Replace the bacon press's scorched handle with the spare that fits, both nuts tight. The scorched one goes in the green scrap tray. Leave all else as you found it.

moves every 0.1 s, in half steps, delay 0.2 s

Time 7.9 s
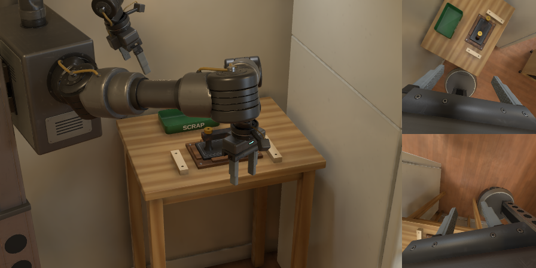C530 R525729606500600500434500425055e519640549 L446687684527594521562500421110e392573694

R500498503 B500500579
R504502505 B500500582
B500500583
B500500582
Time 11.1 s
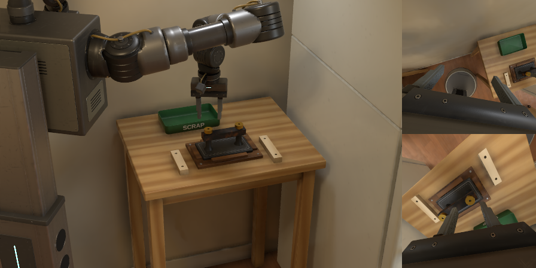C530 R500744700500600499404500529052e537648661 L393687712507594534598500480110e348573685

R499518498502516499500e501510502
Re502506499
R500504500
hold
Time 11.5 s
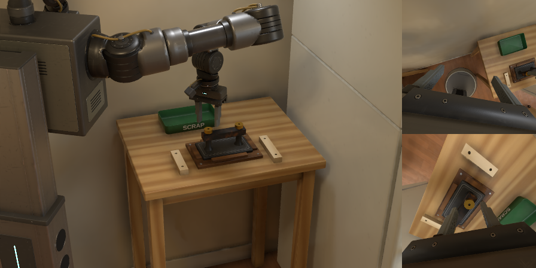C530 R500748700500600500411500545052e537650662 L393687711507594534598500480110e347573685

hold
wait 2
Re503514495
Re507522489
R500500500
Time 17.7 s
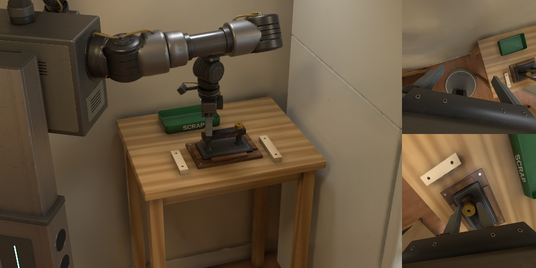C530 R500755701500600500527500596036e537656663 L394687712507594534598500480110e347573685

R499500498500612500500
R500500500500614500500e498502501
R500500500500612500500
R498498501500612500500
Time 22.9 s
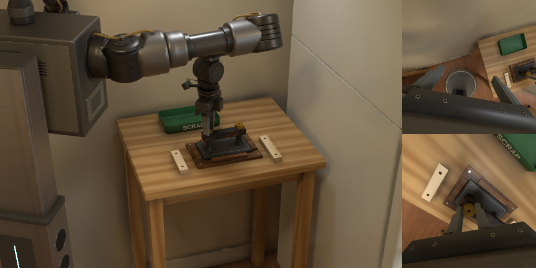C530 R500755701500600500507500600027e537656663 L394687711507594534598500480110e347573685

R498498501500426500500
R498498501500458500500
hold
hold
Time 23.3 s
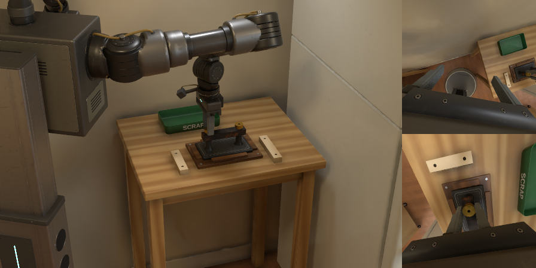C530 R500755701500600500458500591027e537655663 L393687711507594534598500480110e347573685

hold
R500498500500526500510
R500498500500556500508
R500498500500584500500
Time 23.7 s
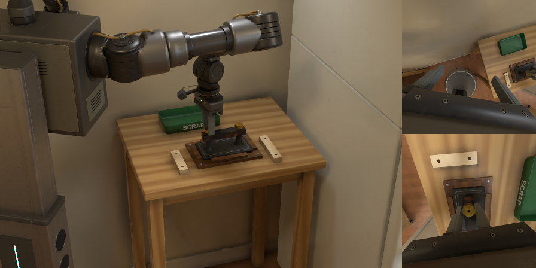C530 R500755701500600500456500590027e537655663 L394687711507594534598500480110e347573685

R500498500500602500500
R499500498500608500500e500500500
R499500498500612500500
R500500500500612500500
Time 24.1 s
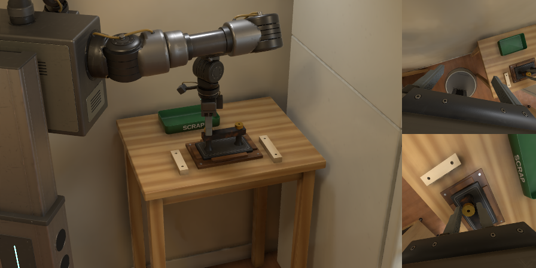C530 R500755701500600500517500599035e537656663 L393687711507594534598500480110e347573685

R500500500500614500500e500502500
R500500500500614500500
R500500500500612500500
R500500500500610500500
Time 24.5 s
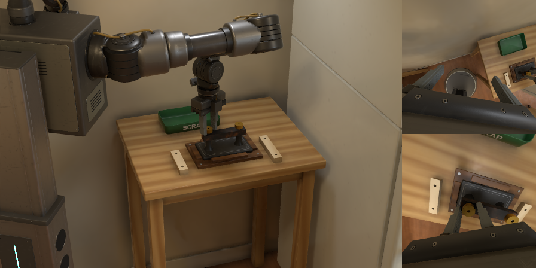C530 R500755701500600500582500557035e537656663 L393686711507594534598500480110e348572685

R500498500500612500500e500500500 Le499500498
R499500498500612500500
R499500498500610500500
R500500500500610500500e498500501 Le499500498
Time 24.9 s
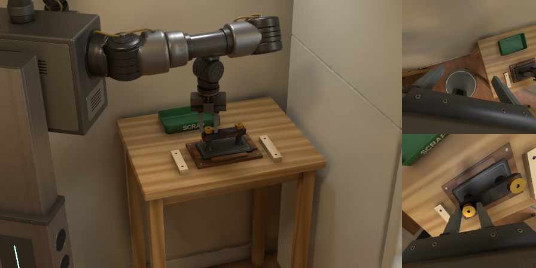C530 R500755701500600500598500481035e537657662 L393687711507594534598500480110e348572685

R500500500500610500500
R500500500500614500500
R500498500500612500500
R500500500499612498500
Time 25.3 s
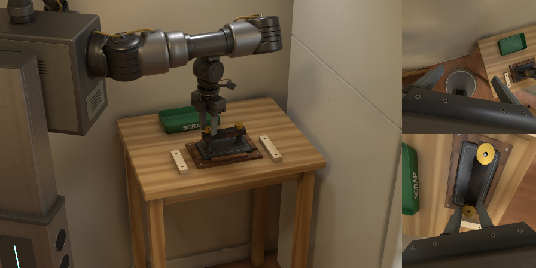C530 R500755701500600500556500417035e537658662 L393687711507594534598500480110e348572685

R498500501500612500500e498498504 Le499500498
R500500500500612500500
R500498500500612500500
R499500498500612500500
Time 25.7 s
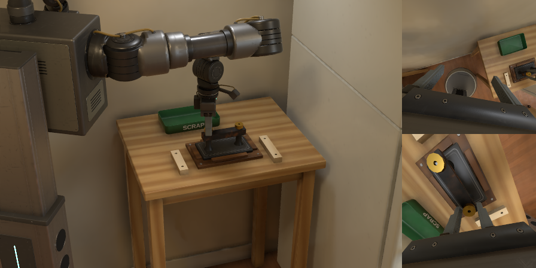C530 R500755701500600500479500402035e537658662 L393687711507594534598500480110e348572685

R499500498500612500500
R500500500500612500500e500500500 Le499500498
R500500500500610500500
R498498501500612500500
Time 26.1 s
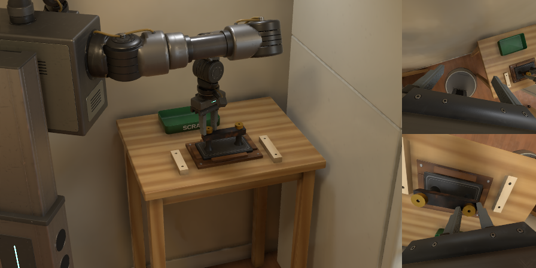C530 R500755701500600500411500455035e537659662 L393687711507594534598500480110e348572685

R499498498500610500500
R500500500500594500500e502500499
R500500500500568500485
R498500501500518500500
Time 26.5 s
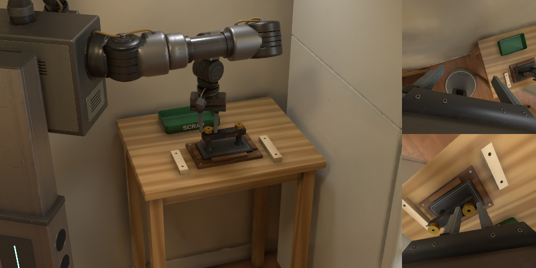C530 R500755701500600500402500521035e538660661 L393687712507594534598500480110e348572684

R498500501500464500500
R500500500500420500500
R500498500500398500500e500492500
R500498500500390500500
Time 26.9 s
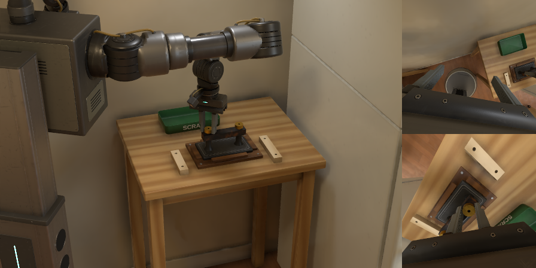C530 R500755701500600500402500522027e537660661 L393687711507594534598500480110e348572685

R500498500500390500500
R500498500500388500500
R500498500500386500500e498490504
R500498500500388500500
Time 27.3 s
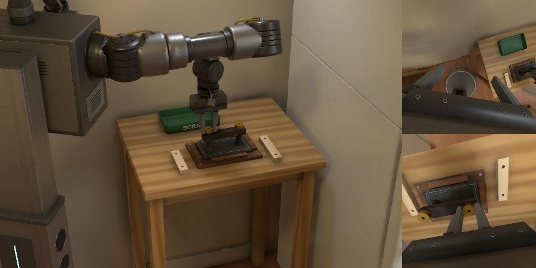C530 R500755701500600500415500447027e537659662 L393687712507594534598500480110e347572684

R500498500500388500500
R500498500500388500500
R500498500500388500500
R500498500500386500500e497494505
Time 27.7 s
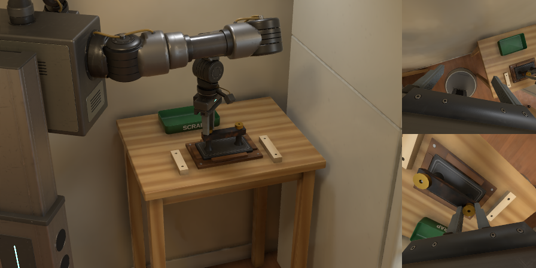C530 R500755701500600500478500402027e537658662 L393687712507594534598500480110e348572684

R500498500500388500500
R500498500500390500500
R501498502500388500500
R501498502500388500500e498490504
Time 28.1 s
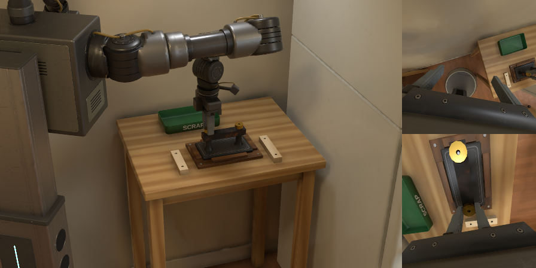C530 R500755701500600500554500416027e537658662 L393687711507594534598500480110e348572684

R501498502500388500500
R501498502502388499500
R501498502502386499500
R501498502500386500500
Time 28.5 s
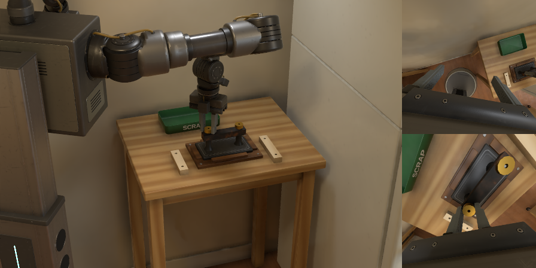C530 R500755701500600500598500480027e537657662 L393687711507594534598500480110e348572684

R500498500500386500500e497494505
R500498500502388499500
R500498500500388500500
R500498500500388500500
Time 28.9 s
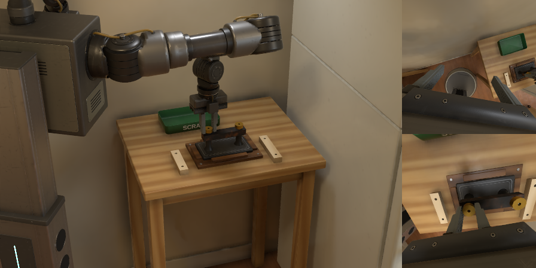C530 R500755701500600500583500556027e537656663 L393686711507594534598500480110e348572684

R500498500500388500500e498492504
R500498500500388500500
R500498500500392500500
R500498500500406500500
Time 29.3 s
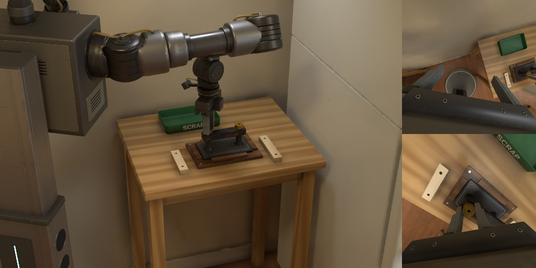C530 R500754701500600500507500600027e537655663 L393687711507594534598500480110e348572685

R500498500500426500500
R500500500500458500500
R500500500500484500500
hold
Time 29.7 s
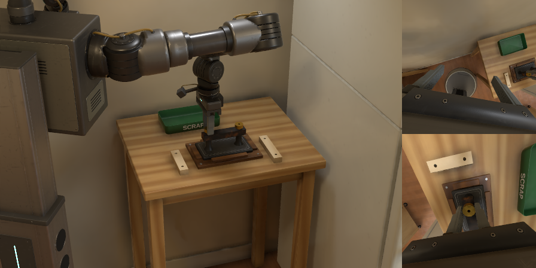C530 R500754701500600500456500590027e537656663 L393687711507594534598500480110e348572685

hold
R500500500500526500510e500496500
R500500500500556500508
R500498500500584500500
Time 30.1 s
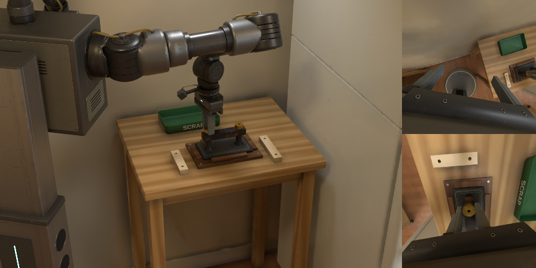C530 R500754701500600500456500590027e537655663 L393687711507594534598500480110e348572685

R500498500500600500500
R500500500500610500500e498502501
R500502500500612500500
R498500501502612499500
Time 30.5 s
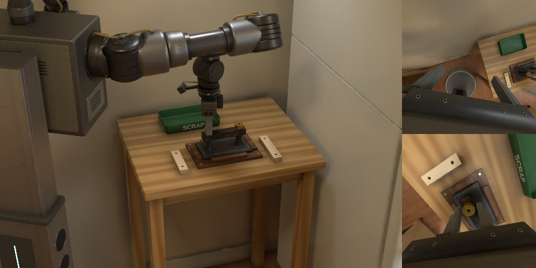C530 R500754701500600500526500597035e537656663 L393687711507594534598500480110e347572684

R497500500500612500500e500502500
R499498498500612500500
R500498500500612500500
R500500500500612500500e498502501
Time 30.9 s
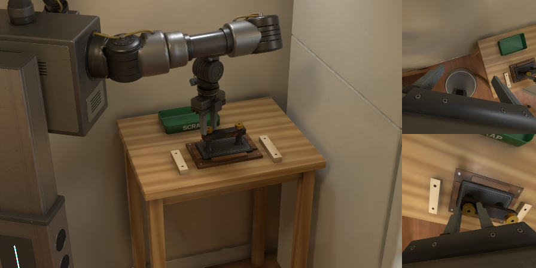C530 R500754701500600500587500549035e537657663 L393686711507594534598500480110e347572684

R500500500500612500500
R500500500500612500500
R500500500500612500500
R500500500500612500500e497500502
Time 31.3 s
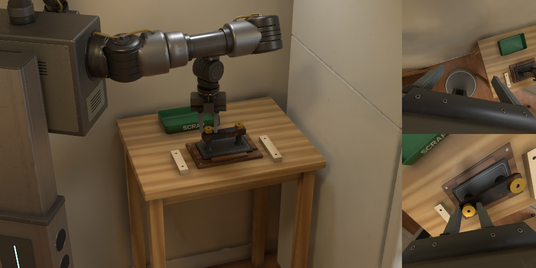C530 R500754701500600500596500472035e537657662 L393687712507594534598500480110e348572684

R500500500500612500500
R500498500500612500500
R499500498499614498500
R497500500500612500500e498500504 Le500500500
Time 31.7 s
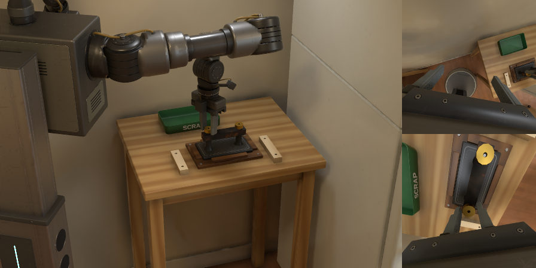C530 R500754701500600500556500417035e537658662 L393687711507594534598500480110e347572684

R498500501500612500500
R500498500500612500500
R500500500500612500500
R500500500500612500500e500500500 Le500500500
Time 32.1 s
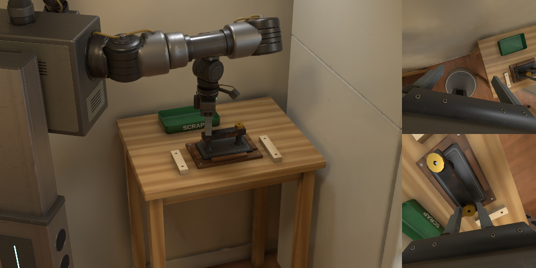C530 R500754701500600500469500405035e537658662 L393687712507594534598500480110e347572684

R500500500500612500500
R500498500500612500500
R499500498500612500500
R500500500500612500500e502502499
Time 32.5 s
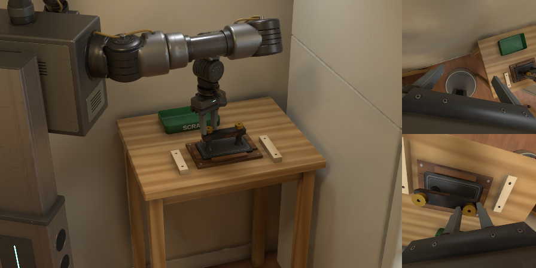C530 R500754701500600500411500455035e537659662 L393687712507594534598500480110e347572684

R500500500500610500500
R500500500500594500500
R500500500500568500485
R498498501500516500500
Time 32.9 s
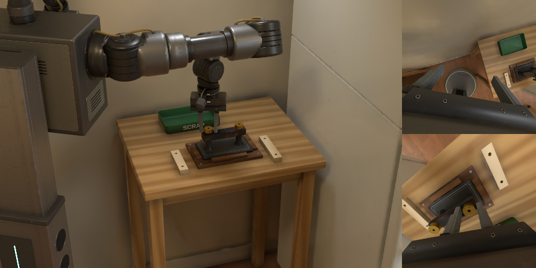C530 R500754701500600500402500521035e538660661 L393687711507594534598500480110e348572685

R499500498500464500500e501494502
R499500498500420500500
R500500500500398500500
R500500500500388500500
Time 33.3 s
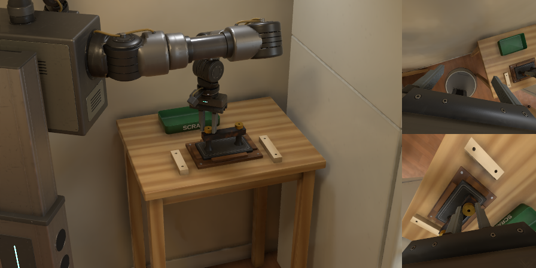C530 R500754701500600500403500523027e538659661 L393687711507594534598500480110e348572684

R500500500500388500500e500494503
R500500500500388500504
R502500499500388500500
R502500499500388500500e500494500
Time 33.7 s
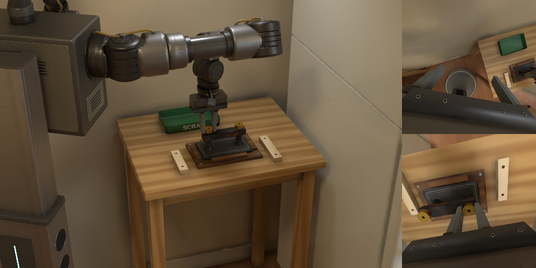C530 R500754701500600500415500447027e537659662 L393686711507594534598500480110e348572684

R502500499500388500500
R502500499499390498500
R503500500499390498500
R503500500500388500500e497494505
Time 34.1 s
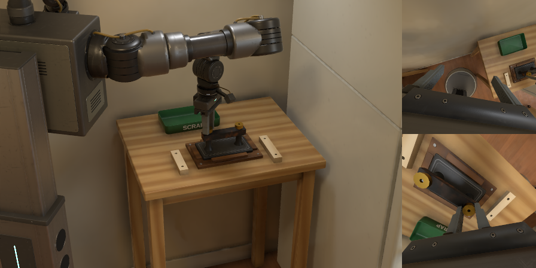C530 R499754701500600500479500402027e537658662 L393687711507594534598500480110e347573684

R501500502500388500500
R501500502500388500500
R501500502500388500500
R501500502500386500500e498494504
